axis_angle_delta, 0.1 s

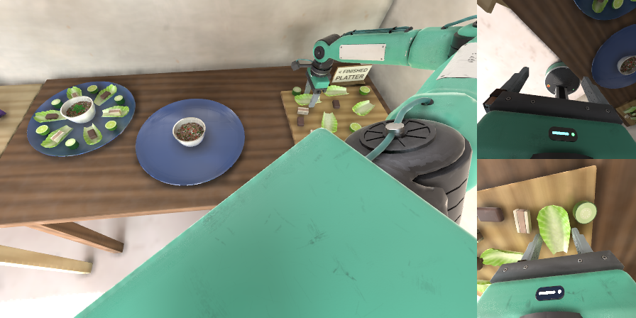R 433 -699 39, 0 0 -100, 83 -56 0, 62. L 609 202 351, 0 0 -100, 0 -100 0, 110. Head -40 58. Camera 108 -46 643, 40 -34 -85, -64 -77 0

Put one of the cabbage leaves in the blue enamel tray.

right position: 0.1 0.0 0.0; rotation: 0.73 0.68 -0.08 0.1; gripper: 6.1
left position: 0.0 0.0 0.0; rotation: -0.97 0.20 0.12 0.1
